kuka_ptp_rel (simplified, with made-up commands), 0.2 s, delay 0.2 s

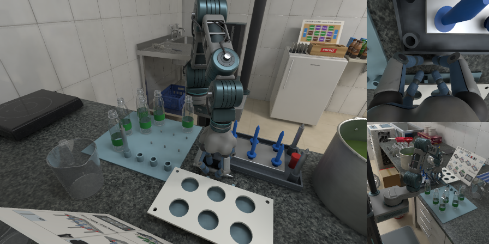R joints 7 -36 21 110 0 49 -15, 547 160 34, 0 0 -100, 72 69 0, 36, tips 0 -28 157, 28 0 158, 0 27 158, -28 0 158. Torso joints 543. Base. Camera 978 228 484, -77 -32 -55, -39 92 1

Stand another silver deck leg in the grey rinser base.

PTP_REL {A1 0.02, A2 0.14, A3 0.57, A4 -0.17, A5 -0.01, A6 -0.41, A7 -0.15}
GRIP(36.4)
